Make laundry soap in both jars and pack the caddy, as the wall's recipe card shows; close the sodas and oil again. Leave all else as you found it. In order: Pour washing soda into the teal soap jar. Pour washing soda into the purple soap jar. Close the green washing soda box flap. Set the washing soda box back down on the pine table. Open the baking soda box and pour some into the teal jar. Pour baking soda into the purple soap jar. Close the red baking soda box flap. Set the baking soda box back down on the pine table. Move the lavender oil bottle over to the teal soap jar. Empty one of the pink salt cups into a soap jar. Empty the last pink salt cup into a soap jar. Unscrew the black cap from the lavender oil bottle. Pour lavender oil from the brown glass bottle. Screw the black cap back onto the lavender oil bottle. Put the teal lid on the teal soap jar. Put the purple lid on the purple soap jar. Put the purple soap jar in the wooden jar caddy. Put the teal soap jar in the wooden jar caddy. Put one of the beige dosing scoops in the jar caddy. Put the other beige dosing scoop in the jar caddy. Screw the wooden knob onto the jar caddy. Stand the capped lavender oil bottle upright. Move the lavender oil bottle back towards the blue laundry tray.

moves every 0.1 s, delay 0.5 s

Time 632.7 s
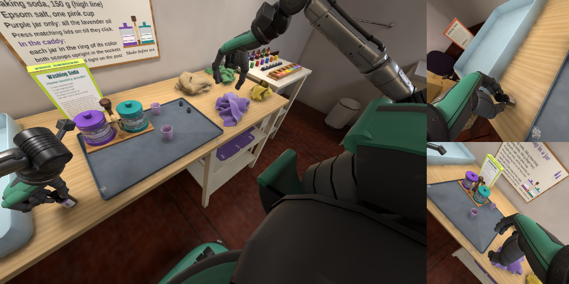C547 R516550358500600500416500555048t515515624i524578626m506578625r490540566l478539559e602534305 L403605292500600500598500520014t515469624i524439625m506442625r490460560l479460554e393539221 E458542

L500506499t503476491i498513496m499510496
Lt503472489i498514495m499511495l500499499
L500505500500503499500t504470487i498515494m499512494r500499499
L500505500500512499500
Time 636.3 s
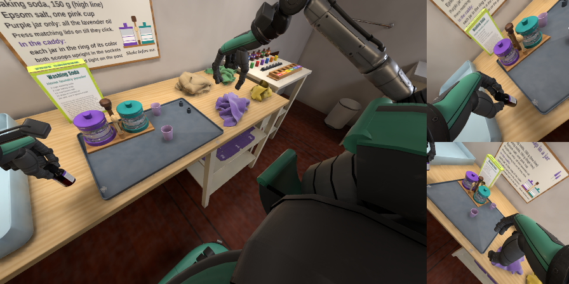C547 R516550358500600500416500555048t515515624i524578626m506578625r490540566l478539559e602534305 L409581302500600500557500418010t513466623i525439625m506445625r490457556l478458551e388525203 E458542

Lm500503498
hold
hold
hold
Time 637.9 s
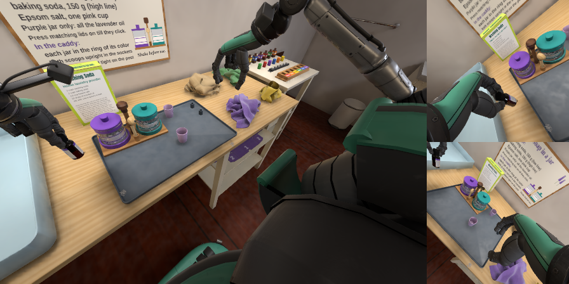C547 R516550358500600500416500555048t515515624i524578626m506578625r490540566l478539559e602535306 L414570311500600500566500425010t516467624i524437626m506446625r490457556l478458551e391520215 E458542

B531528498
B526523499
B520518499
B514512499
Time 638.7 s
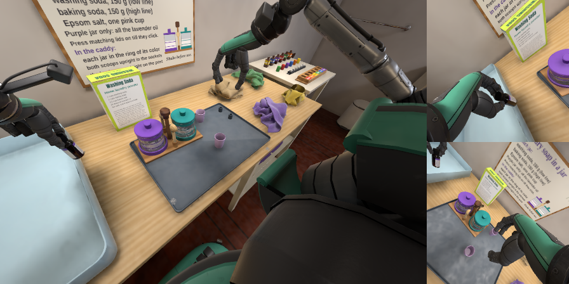C547 R516550358501600500416500555048t515515624i524578626m506578625r490540566l478539559e603534305 L414570310501600500566499425010t515466623i524437626m506445625r490457556l478458551e392520215 E458542

hold
hold
hold
hold
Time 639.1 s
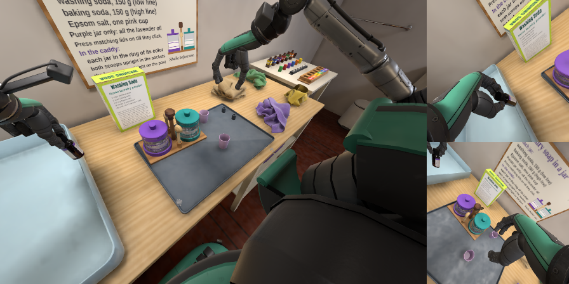C547 R516550358500600500416500555048t515515624i524578626m506578625r490540566l478539559e602534305 L414570310500600500566500425010t515466623i524437626m506445625r490457556l478458551e391520215 E458542

E503499
Lt503481493i497519492 E518496
E547490
E581482
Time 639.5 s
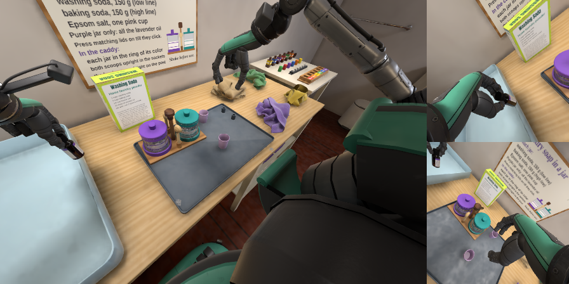C547 R516550358500600500416500555048t515515624i524578626m506578625r490540566l478539559e603534305 L414570310500600500566500425010t515466623i524437626m506445625r490457556l478458551e391520215 E458542

E611476
E632471
E640470
E635471
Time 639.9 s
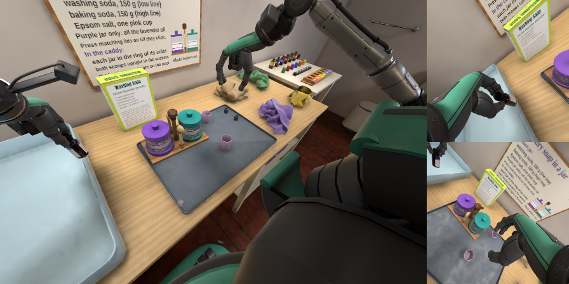C547 R525550356500600500421500561048t515515624i524578626m506578625r490540566l478539559e608535298 L420570316500600500561500420010t515466624i524438626m506445625r490457556l478458551e390521222 E462541

E617475
E587481
E551489
hold
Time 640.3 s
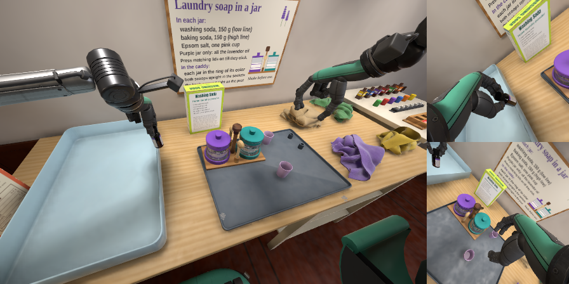C542 R585552326500600500461500592048t515515624i524578626m506578625r490540566l478539559e628537234 L474572342500600500513500401010t516466624i524438625m506445625r490457556l478458551e402522275 E492535

hold
hold
Lm500501500
hold
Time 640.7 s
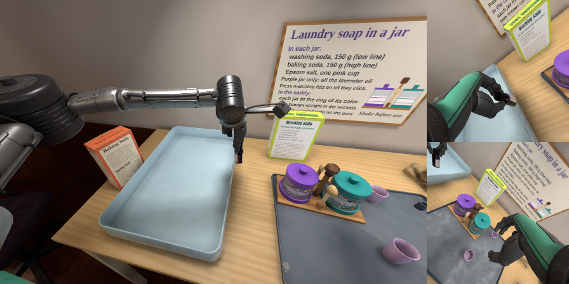C536 R618554281500600500502500600048t515515624i524578626m506578625r490540566l478539559e619539180 L524574342500600500471500404010t516466624i524438625m506445625r490457556l478458551e430525310 E516529

hold
L492499504500497500500
L483499510500494500500
L469500519500490500500t502480493i497520492m500503499
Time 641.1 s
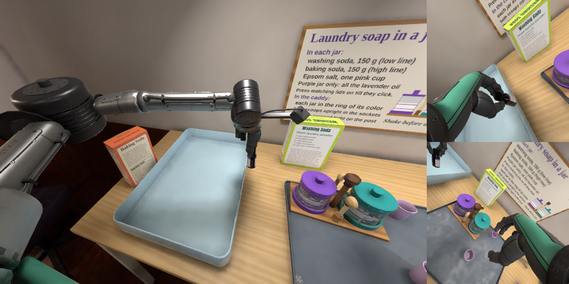C536 R620554277500600500505500600048t515515624i524578626m506578625r490540566l478539559e618539176 L527574341500600500469500405010t516466624i524438625m506445625r490457556l478458551e433525312 E518529

L458500526500486500500
L452500530500483500500t503479492e474501492
L450500531500482501500t504478491i496520491e475500491
L450499531500483501500t504476491i495521491m500504498e478501491
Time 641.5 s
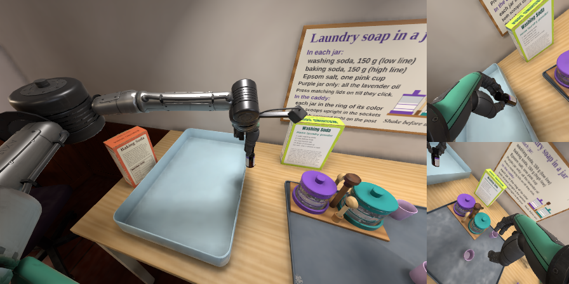C536 R619554277500600500505500600048t515515624i524578626m506578625r490540566l478539559e618539176 L524574343500600500473500404010t515466623i524438625m506445625r490457556l478458551e430525312 E518529

L450499531500483500500t505474489i495522490m500505497e480501491
L449500531500482500500m500506497e481502491
L449500531500482501500m500505498e484503492
L450499531501482501500e489501494
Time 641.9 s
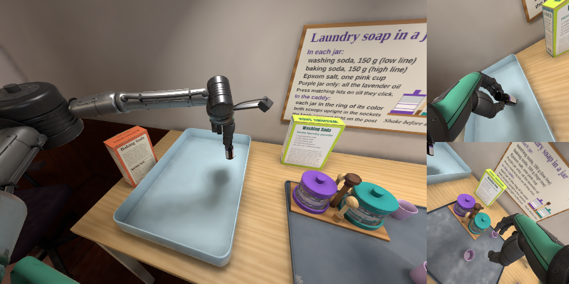C536 R619554277500600500505500600048t515515624i524578626m506578625r490540566l478539559e618539176 L504574355500600500496500400010t515466624i525438625m506445625r490457556l478458551e420526309 E518529

L450500531501482501500
L449499531501483501500
L450500531500483501500
L450502531500482500500
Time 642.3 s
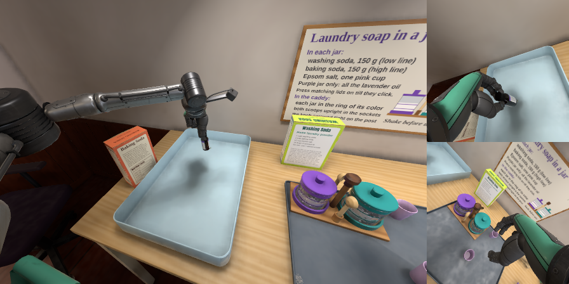C536 R620554277500600500505500600048t515515624i524578626m506578625r490540566l478539559e618539176 L482574369501600499523499403009t515466623i526439625m506446625r490457556l478458551e411527305 E518529

L451505531501483500500t506474489i494523490e503500502
L453513529501484501500
L456520527501485501500
L459529525501485501500i500523490m500501499
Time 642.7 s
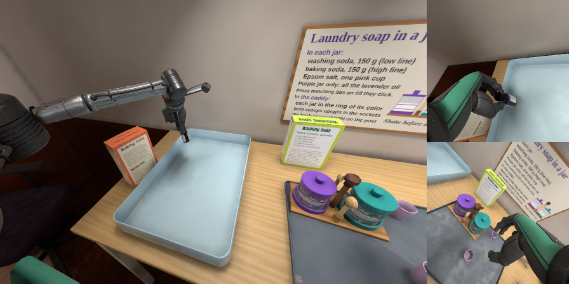C536 R620554277500600500505500600048t515515624i524578626m506578625r490540566l478539559e618539176 L460574383500600500547500412009t515466623i526439625m506446625r490457556l478458551e408528303 E518529

L460533525501486501500t499473488m500498501
L462536524501487501500
L465535523501488500500t497474489
L474534517501490500500
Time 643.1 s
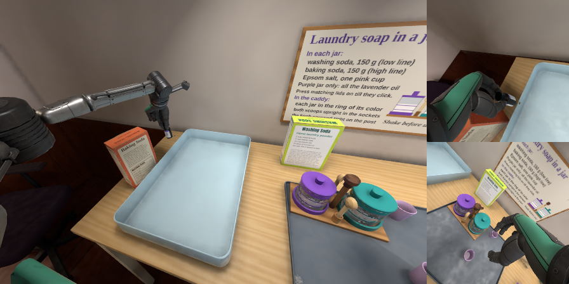C536 R620555278501600500505500600048t515515624i524578626m506578625r490540566l478539559e618539176 L440580396500600499568499426009t520467624i519437625m506449623r490457556l478458551e411531305 E518529

L484532510501494501500
L494525505t498475490i500525489m500502499
L499516502
L501508501
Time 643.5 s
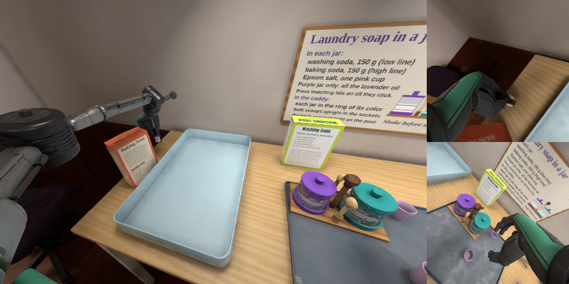C536 R620555277501600500505500600048t515515624i524578626m506578625r490540566l478539559e618539176 L423595407501600499581499442009t519466623i520436626m506448624r490457556l478458551e420538310 E518529

hold
Lt498481493i501520493m501498501
Lt498483494i501519493
hold
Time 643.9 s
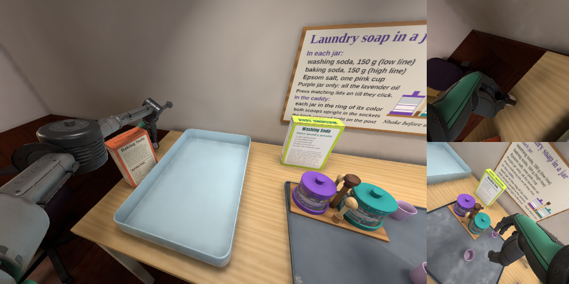C536 R620555277501600500505500600048t515515624i524578626m506578625r490540566l478539559e618539176 L418606410500600500584500446009t516466624i520437625m505447624r490457556l478458551e428545312 E518529

Li498517493m500502499
hold
Lt505482494m500504498
L500500500
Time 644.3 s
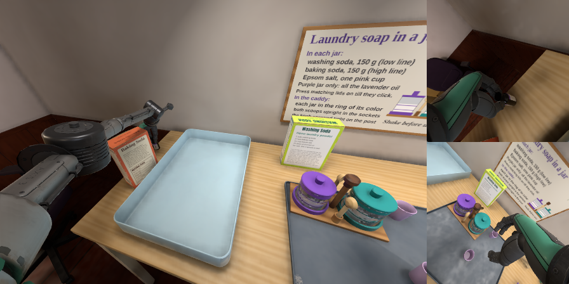C536 R620555277500600500505500600048t515515624i524578626m506578625r490540566l478539559e618539176 L419607410500600500584500446010t513466624i523438625m506445626r490457556l478458551e428545312 E518529

L500501500t506480493i497517493
L500503500
L500504500t505479492
L500505499t506478492i497518493m500504498
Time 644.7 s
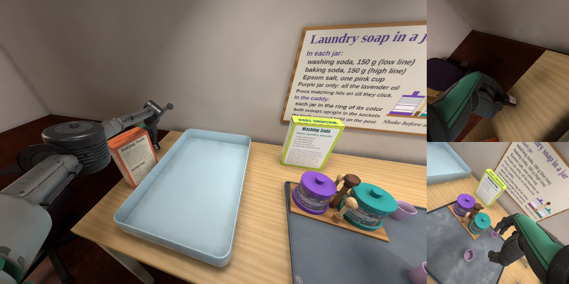C536 R620555277500600500505500600048t515515624i524578626m506578625r490540566l478539559e618539176 L419607410500600500584500446010t511467623i523439625m506444625r490457556l478458551e428545312 E518529

L500504500
L500504500t506477491i497519492
L501505500
L499505499500499500500t505476491i498520492
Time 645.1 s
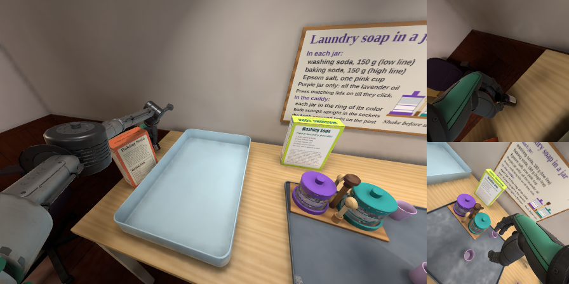C536 R620555277500600500505500600048t515515624i524578626m506578625r490540566l478539559e618539176 L419608410500600500584500446010t512467624i523439625m506445625r490457556l478458551e429546312 E518529

L500499500500500500500t505474489i498521491m500504498
L500499500m500505498
L500500500t506472489i494523491m500507498
Li493523490
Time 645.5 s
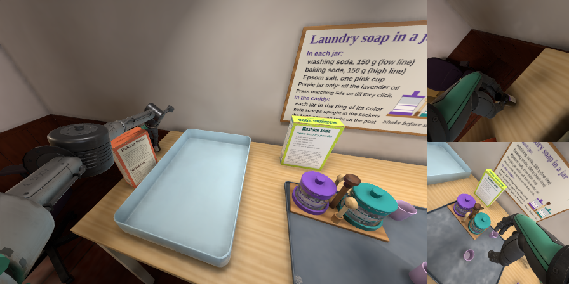C536 R620555277500600500505500600048t515515624i524578626m506578625r490540566l478539559e618539176 L419611410500600500584500446010t514467624i523438625m506446625r490457556l478458551e430547312 E518529

Lt508474489
hold
Lt504474489i501524490m500502499
Lt501483494i501519493m500499500
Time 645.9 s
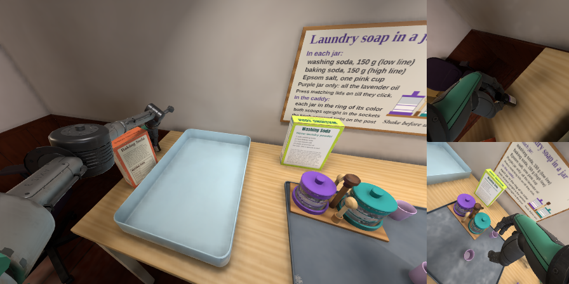C536 R620555277500600500505500600048t515515624i524578626m506578625r490540566l478539559e618539176 L419611410500600500584500446008t512465623i525439625m506446625r490457556l478458551e430547312 E518529

Lt501494498i498507498m500499500
Lt504502501i493498500
Lt504502501i497499500m500498501
Lt502502500i498499500m500497501
